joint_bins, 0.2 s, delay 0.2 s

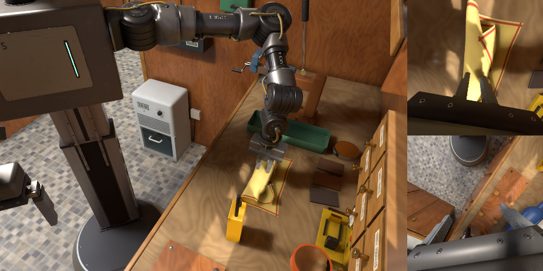R joints 137 -5 -137 93 -35 44 -170, 526 -38 370, 0 0 -100, 0 100 0, 110. L joints 71 85 -103 104 -59 -9 60, 316 578 58, 0 0 -100, 73 68 0, 24. Torso joints 887. Camera 844 186 785, -70 23 -68, 32 95 -1

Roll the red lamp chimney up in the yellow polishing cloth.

128 128 128 128 128 128 128 255 129 123 130 114 127 134 120 56 128
